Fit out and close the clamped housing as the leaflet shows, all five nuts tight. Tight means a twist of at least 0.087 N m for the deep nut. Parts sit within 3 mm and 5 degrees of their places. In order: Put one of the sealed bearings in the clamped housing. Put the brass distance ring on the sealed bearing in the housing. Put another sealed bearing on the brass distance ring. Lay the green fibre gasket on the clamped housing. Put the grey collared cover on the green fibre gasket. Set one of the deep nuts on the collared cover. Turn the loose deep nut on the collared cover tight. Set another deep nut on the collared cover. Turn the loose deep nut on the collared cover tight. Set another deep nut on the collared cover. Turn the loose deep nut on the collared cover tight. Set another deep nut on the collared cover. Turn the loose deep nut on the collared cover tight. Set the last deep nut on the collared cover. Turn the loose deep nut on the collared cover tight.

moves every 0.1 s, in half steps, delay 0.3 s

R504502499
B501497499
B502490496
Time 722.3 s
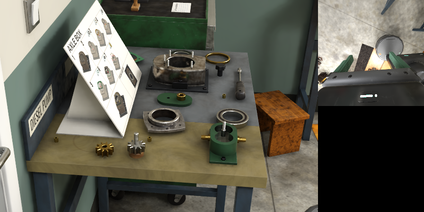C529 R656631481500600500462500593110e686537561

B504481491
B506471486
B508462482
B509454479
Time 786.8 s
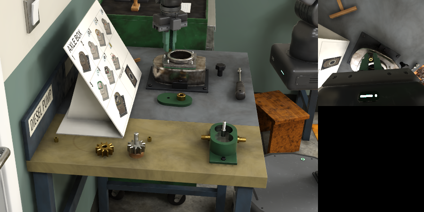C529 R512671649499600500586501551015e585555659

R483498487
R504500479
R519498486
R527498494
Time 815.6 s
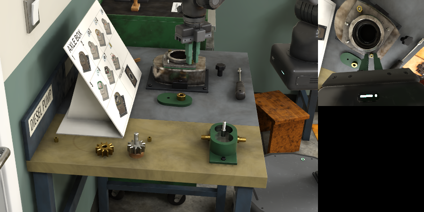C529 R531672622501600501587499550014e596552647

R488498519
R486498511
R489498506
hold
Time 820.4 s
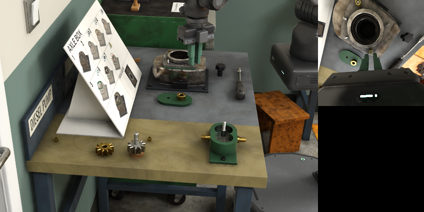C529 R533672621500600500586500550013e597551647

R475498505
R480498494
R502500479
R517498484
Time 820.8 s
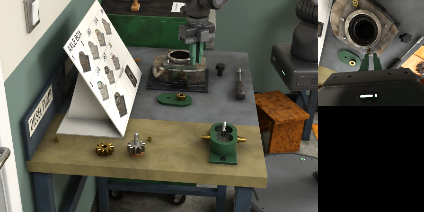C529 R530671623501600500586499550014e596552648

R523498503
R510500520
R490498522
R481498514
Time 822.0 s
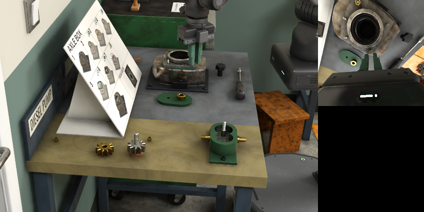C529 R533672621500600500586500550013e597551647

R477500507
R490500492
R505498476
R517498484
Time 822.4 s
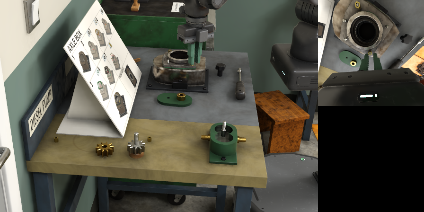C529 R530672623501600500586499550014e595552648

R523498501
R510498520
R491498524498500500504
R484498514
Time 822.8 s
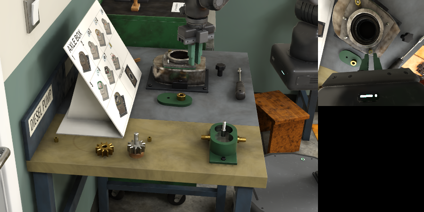C529 R533672621500600500586500550013e597551647

R484498510
R486498509
R491500508
R500500500502500502500
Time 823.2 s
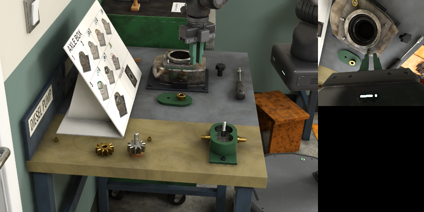C529 R532671622501600499586500551017e596551648

hold
hold
hold
hold
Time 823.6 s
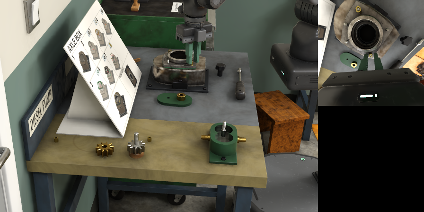C529 R531672623500600500586500550017e596552648

R503498504500482500500
R503498504500464500500
R503498504500458500500
R503498504500460500483
R501498504500476500500
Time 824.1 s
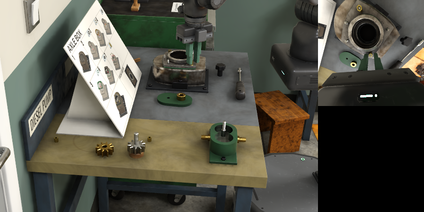C529 R531672623500600500581500558017e596552648

R501498504500496500500
R500498502498516500500
R500498502498530500500
R502498502500536500500
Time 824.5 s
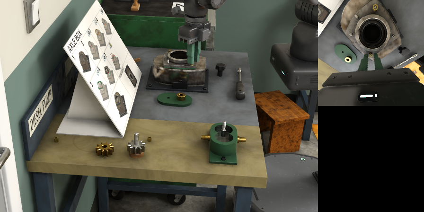C529 R531672624500600500566500575017e596552648

R502498502502536500500
R502498502500532500500
R502498502500528500500
R503498504500526500500
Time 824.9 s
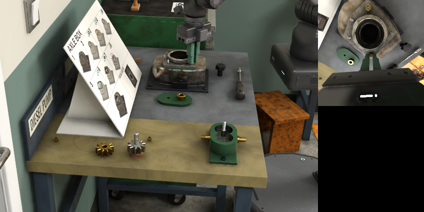C529 R531672624500600500582500557009e596552648

R503498504500522500500
R503498504500514500500
hold
R503498504
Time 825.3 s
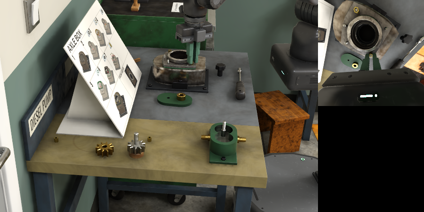C529 R530672623500600500591500541010e596552648

hold
R503498504500500500510
R503498504500500500505
hold
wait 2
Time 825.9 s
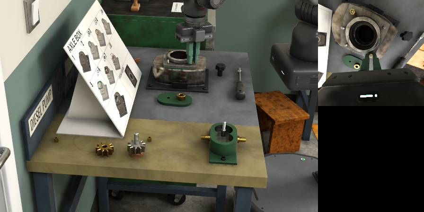C529 R530672623500600500592500539010e596552648

hold
R500496502
R500484502
R497470507500498500540
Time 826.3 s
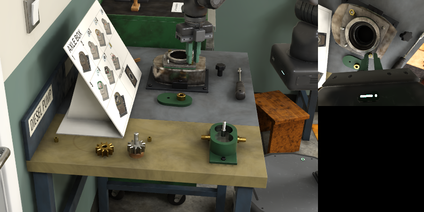C529 R530671624500600500592500539015e596552648

R478460531500486500540
R457462556500472500540
R442476574500452500540
R433488582500436500524
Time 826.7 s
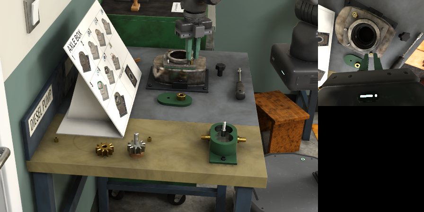C529 R527665628500600500589500545038e597550651

R432496584500428500500
R432498584500424500500
R432498584500422502500
R434498585500424502500
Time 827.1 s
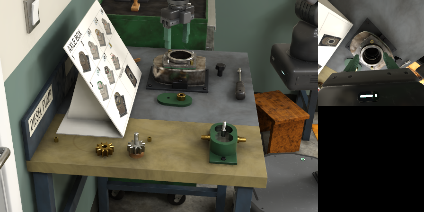C529 R512663646501600499557500582073e589552658

R434500583500424502500
R432500584500424500500
R432498584502424500500
R434498583500424502500
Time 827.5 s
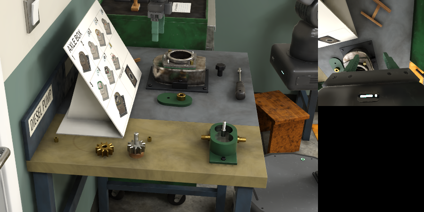C529 R498663662500600499510501600073e579558665

R433498582500424502500
R433502582500424502500
R435516579500426502500
R440532574500434502500
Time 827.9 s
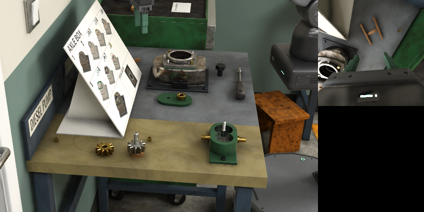C529 R483663680501600500454501589073e567567673

R455554557500452500500
R471570537500472500500
R485564517500488502500
R497546505
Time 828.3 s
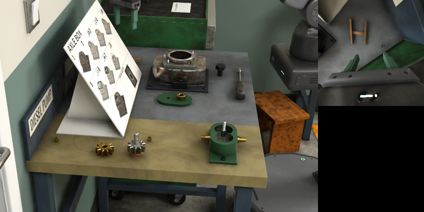C529 R469670696501600499418501557073e556581681

R502526502
R502514502
hold
hold
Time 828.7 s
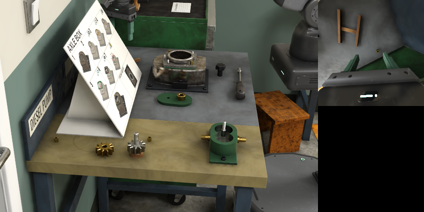C529 R467682698500600499415500553073e552587682

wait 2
R502498498
hold
R502498498
hold
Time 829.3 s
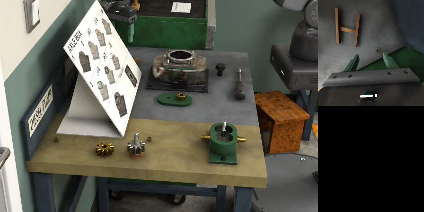C529 R467682698500600499415500553073e552588682

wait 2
R502512500
R502528500
R502538500
R502538500
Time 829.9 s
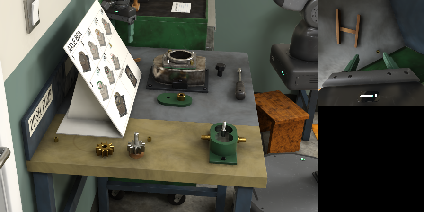C529 R467683698500600500415500553073e551588682

R502530500
R502518500
R502508500
R502502500
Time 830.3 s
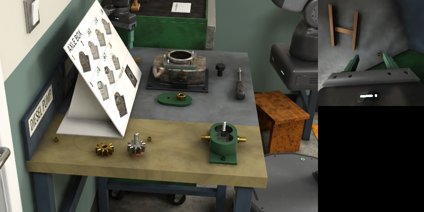C529 R467691698500600499415501553073e549592682

hold
R502498500500500500460
R502498500500500500460
R502498500500500500460
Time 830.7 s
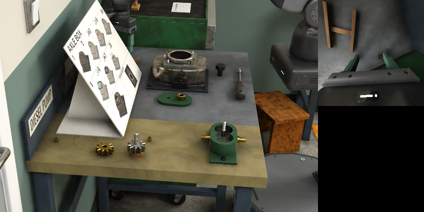C529 R467692698500600499415500553073e549592682

hold
hold
R502498500500500500460
R502498500500500500467
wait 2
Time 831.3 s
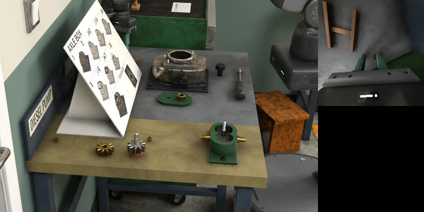C529 R467692698500600499415501553033e549592682

hold
hold
hold
R502496500
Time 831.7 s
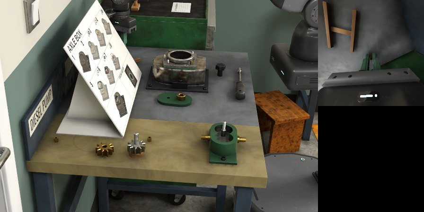C529 R467692698500600499415501553009e549593682

R502484500
R502464500
R504436497
R505412495502502500500
R511400483502506500500
R520402467500510500500
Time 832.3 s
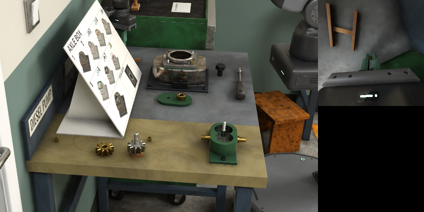C529 R467685698500600499415500553009e551589682

R535424444500514500500
R545448425500518500500
R551474412500518500500
R556492406500518500500
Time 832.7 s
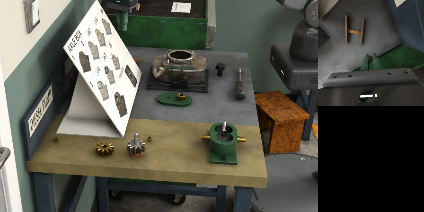C529 R470666693500600500418500558009e559577678

R556498406500516498500
R556498406498516500500
R556500406498518500500
R556498408500518500500
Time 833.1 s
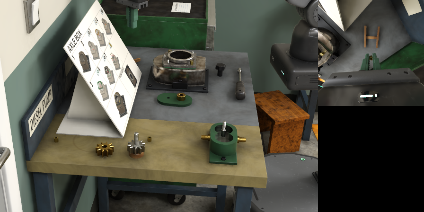C529 R482662673500600501427500568009e569567669

R556498408500516498500
R556498406500516498500
R554498409500514500500
R552500415498512500500
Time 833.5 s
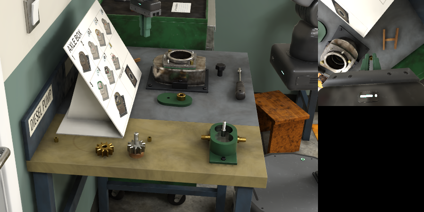C529 R494662653500600500437500577009e577561660

R542504430498508500500
R534508446
R525508462
R516508478
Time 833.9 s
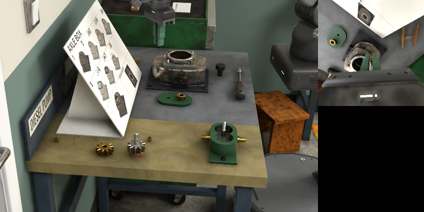C529 R506662632500600500445500584009e584558652

R509506492
R504504499
hold
hold
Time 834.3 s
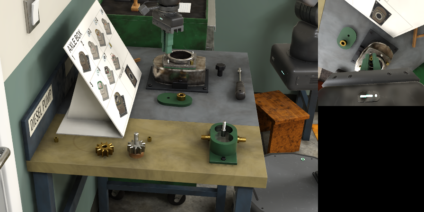C529 R510664626500600500445500584009e586558649

hold
hold
hold
R501500504
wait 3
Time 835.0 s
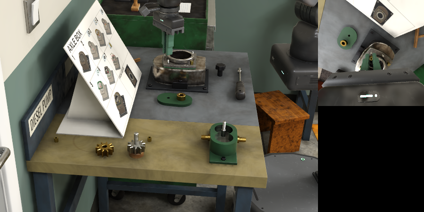C529 R510665626500600500445500584009e585558649

R502508502
R500518502
R500522502
R502520502
R502516502
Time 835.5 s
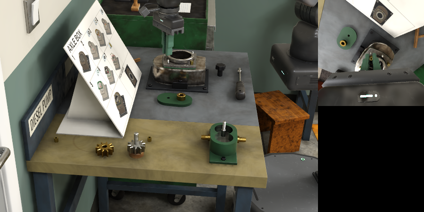C529 R510666626500600500445500584009e585559648

R502512502
R500506502
hold
hold
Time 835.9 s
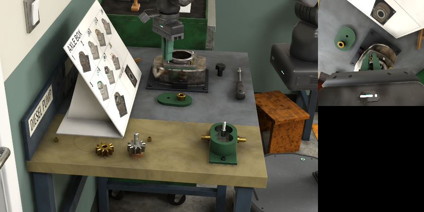C529 R510671626500600500445500584009e583560648

R500500502500500500510
R500500502500500500504
hold
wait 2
R502498502
